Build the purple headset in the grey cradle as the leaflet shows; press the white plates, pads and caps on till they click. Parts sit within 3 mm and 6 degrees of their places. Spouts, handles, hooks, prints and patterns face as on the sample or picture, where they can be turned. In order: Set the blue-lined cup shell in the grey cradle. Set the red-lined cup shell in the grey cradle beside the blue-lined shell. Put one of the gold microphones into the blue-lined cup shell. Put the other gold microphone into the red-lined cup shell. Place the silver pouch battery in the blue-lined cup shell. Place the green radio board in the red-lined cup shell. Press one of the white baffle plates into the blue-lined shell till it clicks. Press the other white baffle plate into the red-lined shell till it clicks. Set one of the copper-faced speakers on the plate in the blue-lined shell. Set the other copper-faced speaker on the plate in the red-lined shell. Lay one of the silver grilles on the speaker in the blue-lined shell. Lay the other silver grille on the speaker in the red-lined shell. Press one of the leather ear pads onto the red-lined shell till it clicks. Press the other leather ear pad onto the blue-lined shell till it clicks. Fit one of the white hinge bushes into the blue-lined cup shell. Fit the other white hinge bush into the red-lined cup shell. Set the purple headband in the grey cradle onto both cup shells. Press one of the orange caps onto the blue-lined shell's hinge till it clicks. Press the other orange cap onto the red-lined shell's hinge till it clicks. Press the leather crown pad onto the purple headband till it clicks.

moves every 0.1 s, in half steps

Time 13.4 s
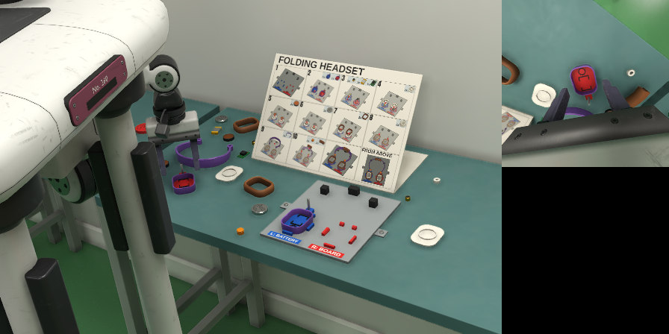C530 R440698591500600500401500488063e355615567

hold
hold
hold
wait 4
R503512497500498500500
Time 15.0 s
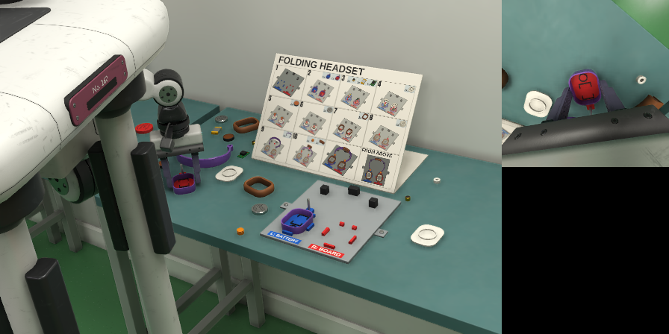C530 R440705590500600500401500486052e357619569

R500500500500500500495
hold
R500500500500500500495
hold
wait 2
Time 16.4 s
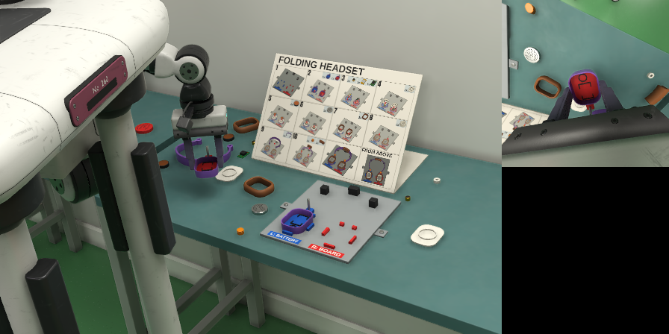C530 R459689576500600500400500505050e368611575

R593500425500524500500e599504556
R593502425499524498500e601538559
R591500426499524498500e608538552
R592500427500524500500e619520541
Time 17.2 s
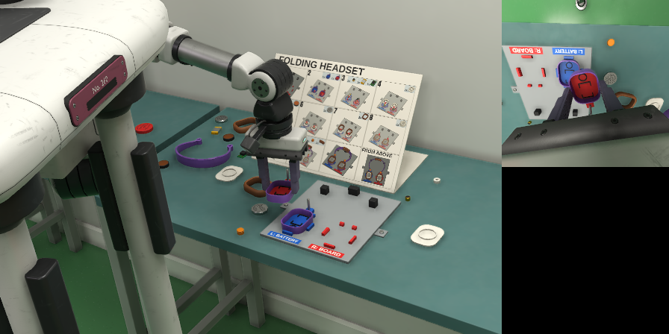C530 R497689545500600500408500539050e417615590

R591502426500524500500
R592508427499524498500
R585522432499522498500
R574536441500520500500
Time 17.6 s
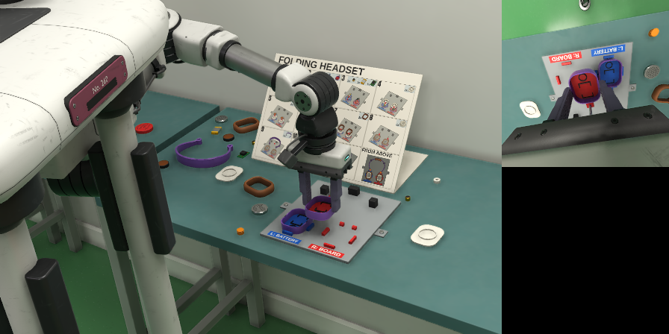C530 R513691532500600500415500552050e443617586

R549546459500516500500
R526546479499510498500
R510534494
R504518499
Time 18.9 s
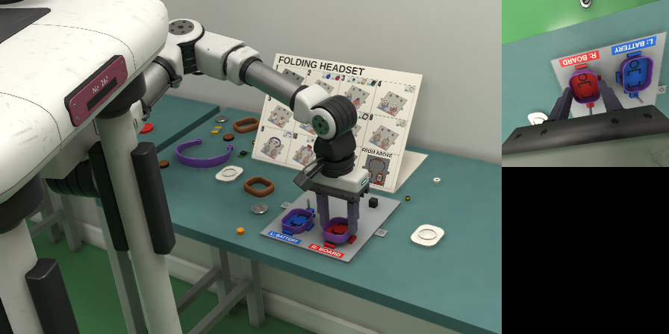C530 R520700526500600500419500559050e453623584

R501504504500498500500
R501508502
R500510500
R500512500
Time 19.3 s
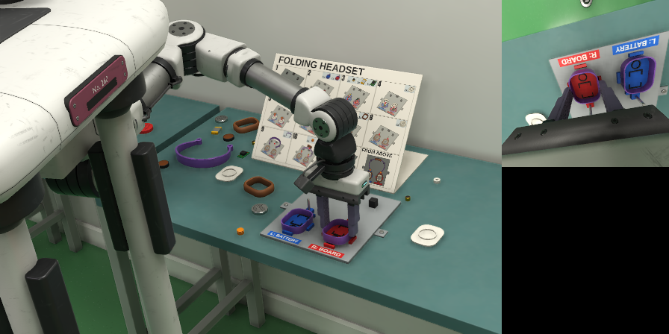C530 R520702527500600500419500558050e453623584

R500510500
hold
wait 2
R500500500500500500500
hold
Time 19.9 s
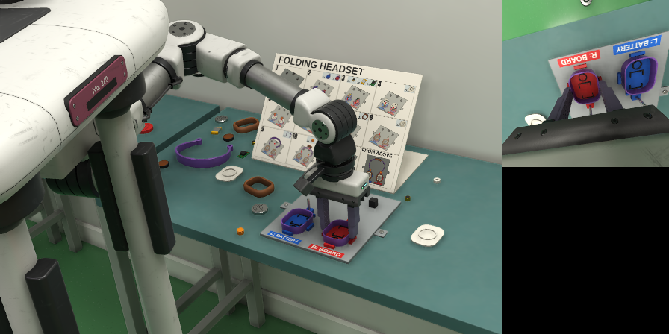C530 R520703526501600501419500558050e453624584

hold
hold
R500500500500500500510
R500500500500500500505
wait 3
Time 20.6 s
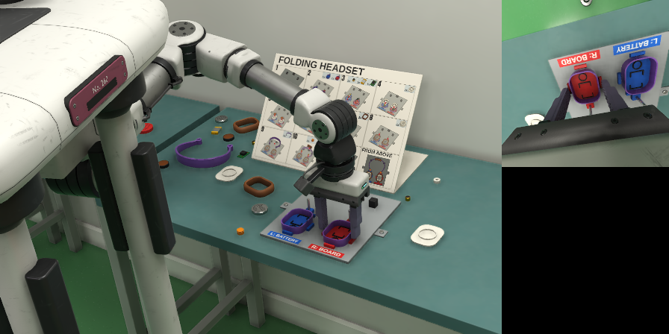C530 R520703526501600501419500558054e453623584

hold
hold
hold
R500484500498500501500
R497468503498502501500
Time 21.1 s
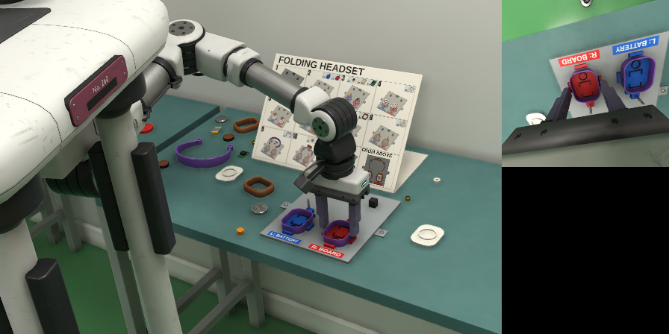C530 R520701527500600500419500558055e453623584

R484454526500510500500
R468452549502520499468
R454464574502530499500
R443480589502538499500
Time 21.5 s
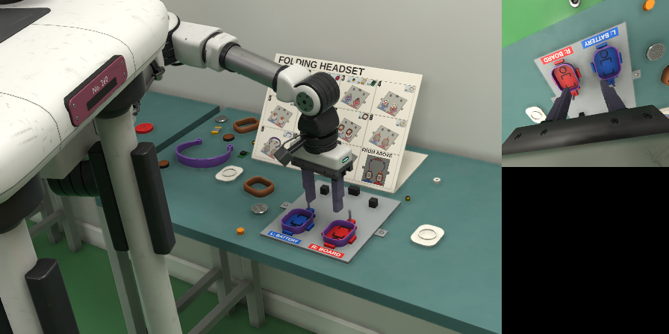C530 R513692538501600501429500571053e442619587

R437492598500540500500
R435498598502540499500
R437500598502542499500
R437500598502542499500
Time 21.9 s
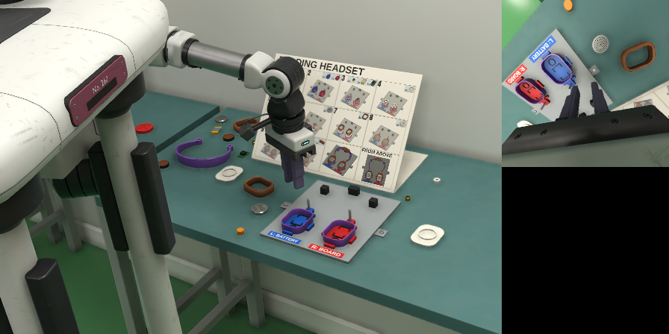C530 R502692556502600501450500586023e419620591

R438500600501540497500
R437502598501540497500
R437502598501542497500
R437500598502542499500
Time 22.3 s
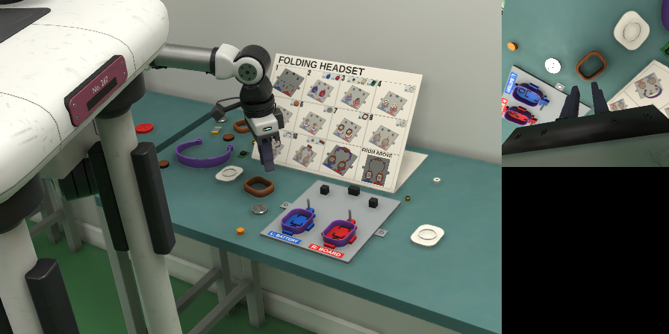C530 R487692579505600501480500598023e397623590

R437500598502540499500
R437500598499540498500e429524483
R437500598499542498500e440526483
R440500599501542497500
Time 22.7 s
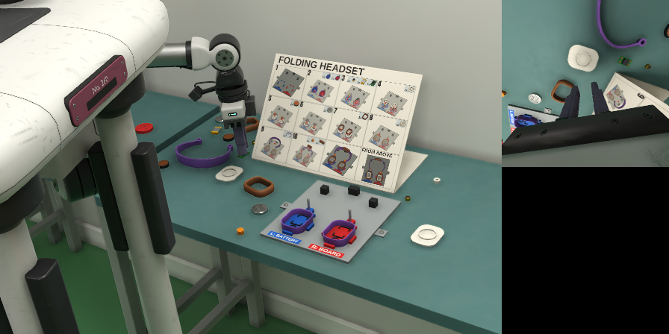C530 R476692597506600499506500600023e382627587

R450500603501542497500
R464500606499540498500
R494502605499540498500
R524506600502542499500
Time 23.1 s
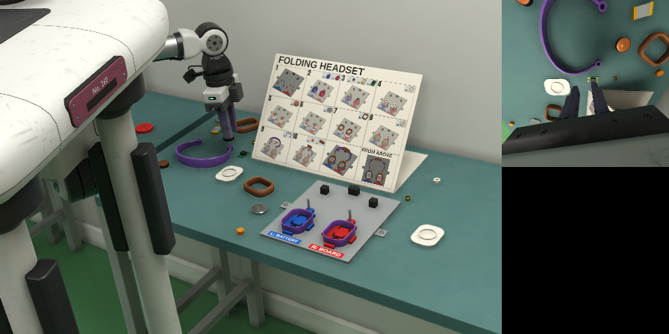C530 R469692621507600496537501593023e380631586

R551518585502542499500
R563534568499538498500
R548546541499528498500
R527548519502516499500
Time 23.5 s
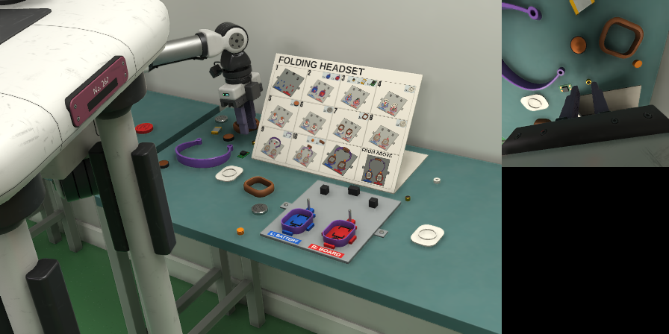C530 R479699633507600494558501581023e395637592

R511534506502508499500
R507518502
R504508500
hold
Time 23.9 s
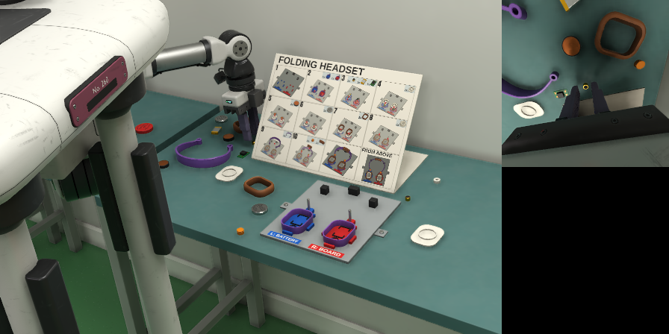C530 R480703634507600494560500580023e397639592

R500500500
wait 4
R500506500
R500514500501500502500
R499518498
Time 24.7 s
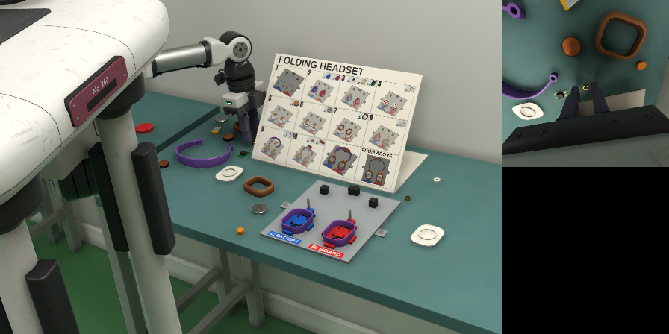C530 R480704634507600495560500580023e397640592

R502516499
R500510500
hold
hold
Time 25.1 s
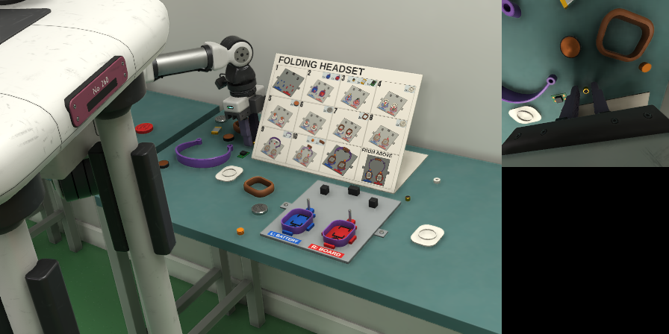C530 R480706634507600495560500580023e398641592

R500498500500500500486
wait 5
R500500500500500500497
hold
hold
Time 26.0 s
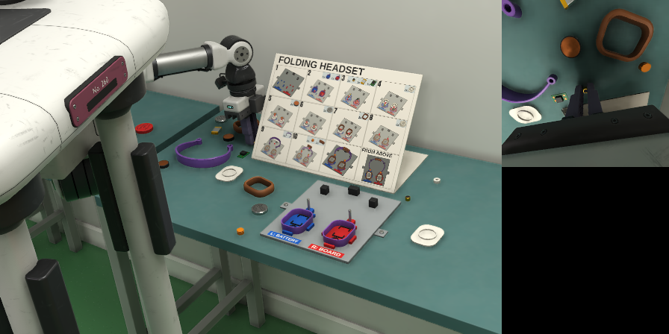C530 R480706634507600495560500580009e398641592

R500484500
R495466498500502500500
R479448489502516499500
R460444475500530500500
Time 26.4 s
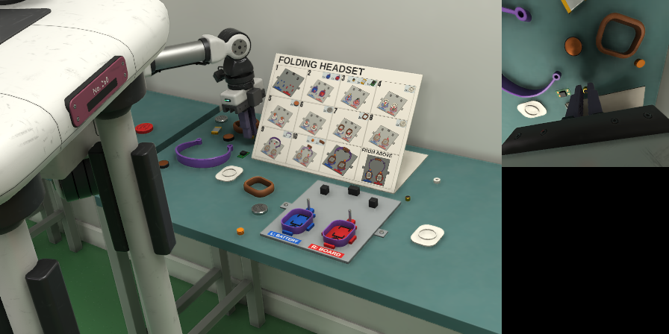C530 R479701633507600495561500579009e395637592

R457460444500540500500
R468484414500546500500
R493498393498548501500
R516500388498548501500
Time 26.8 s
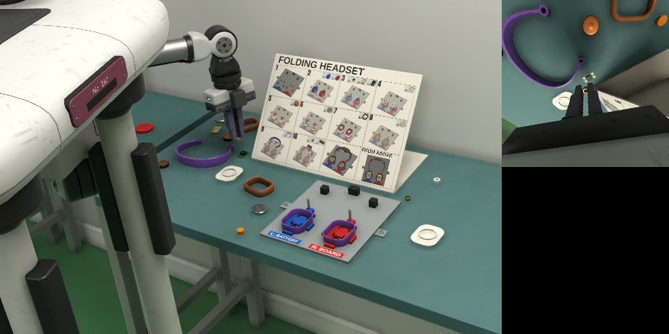C530 R472695617505600494584500554010e385634588

R531500387498548501500
R536500389499548498500
R539500390499548498500
R539500390498546501500
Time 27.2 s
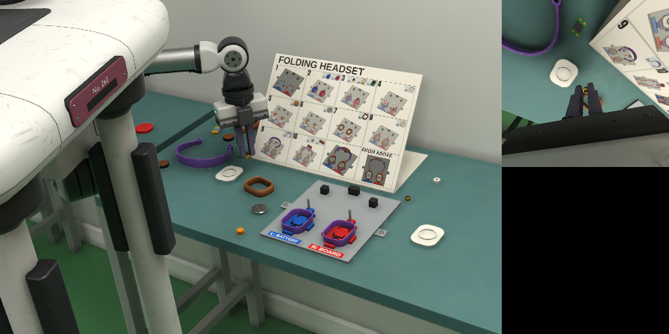C530 R478695597503600493596499527010e387634589

R540500390498546501500e546506514
R539500390498548501500e551508514
R539500390500548500500
R539500390500548500500
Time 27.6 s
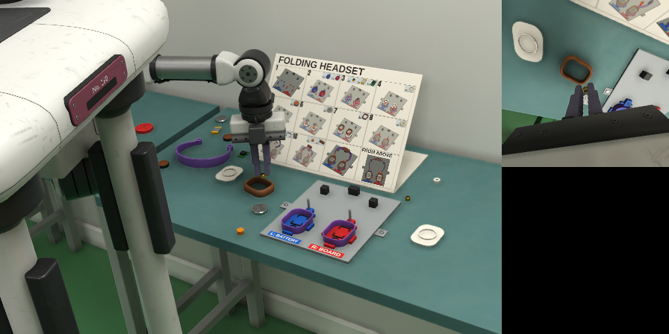C530 R487695571499600492599500489010e398634592

R539500392500548500500
R537502393498546501500
R536506395498544501500
R533510403497542499500
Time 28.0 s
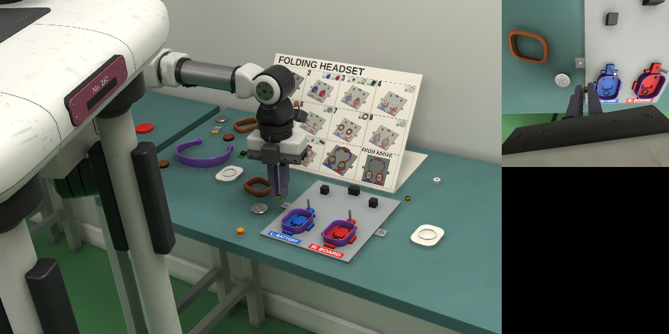C530 R495695549496600493590500457010e416634594

R526516425499534498500
R519518450500524500500
R511516472
R504512488
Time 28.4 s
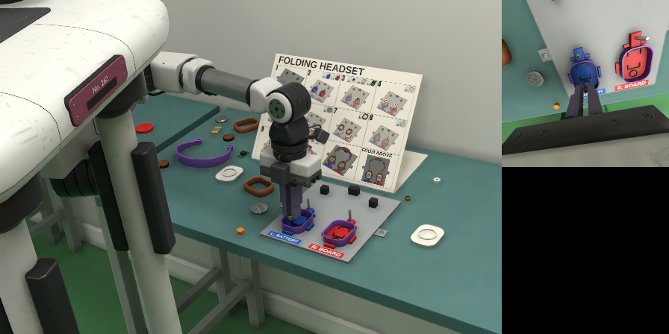C530 R499698537495600494581500441010e428636593

hold
hold
hold
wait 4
R501502502
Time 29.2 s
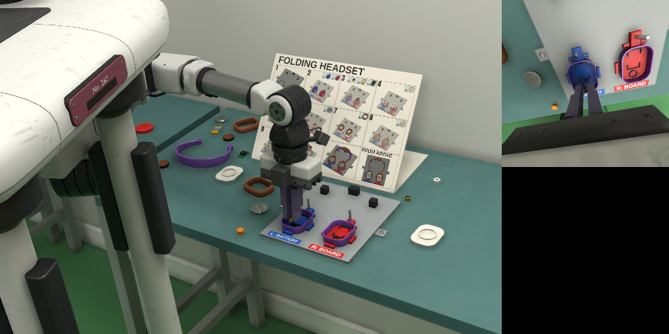C530 R499699537495600493581500441010e428636593

R503504501
R503508501
R500510500
R500512500
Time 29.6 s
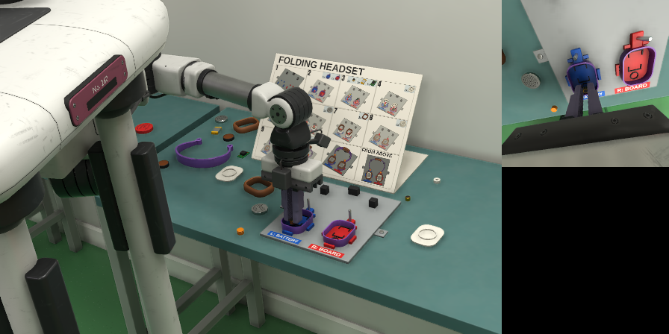C530 R499701537495600493581500441010e428637593

R500512500
R500512500
R500512500
R500510500
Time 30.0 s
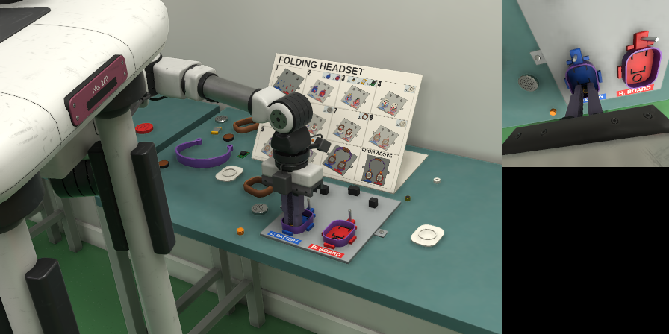C530 R499703537495600493581500441010e428638593

hold
hold
R500500500
hold
hold
hold
R500500500500500500504
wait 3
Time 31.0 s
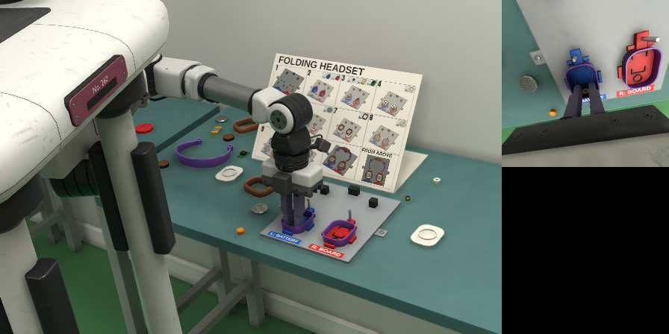C530 R499703537495600493581500441014e428638593

hold
hold
R500486500
R503468501500502500500
R522454506500504500500
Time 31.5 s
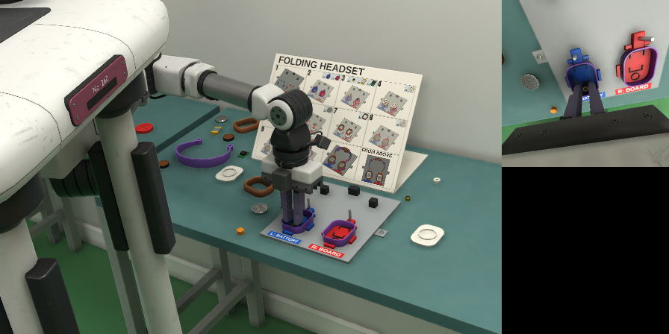C530 R499700537495600493580500441014e428637593

R546450514502506499509
R575460522501508497500
R595476529503512497500
R606490534503514497500
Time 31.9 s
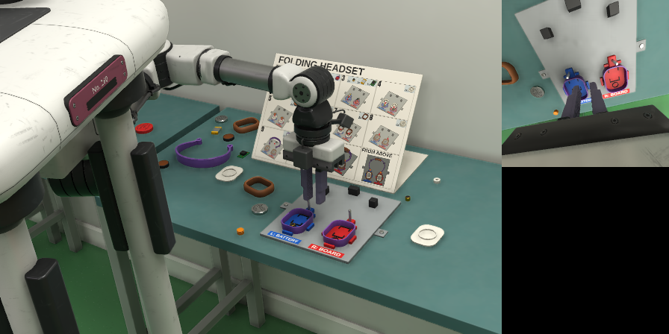C530 R510693540496600494578500437018e438633591

R610498534503514497500
R610502534503512497500
R608504535505512496500
R607506533505514496500
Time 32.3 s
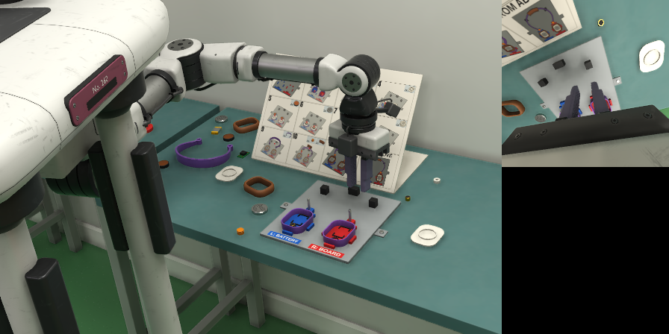C530 R533692547497600496571500430023e454633585

R607512533505514496500
R598526530503512497500
R584538527503510497500
R557544519503508497500
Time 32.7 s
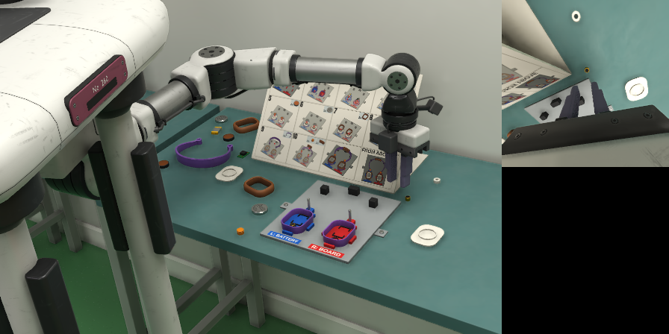C530 R556696554499600499564500423023e469636576

R530542510
R510530505501502497500
R503516501
R500506500
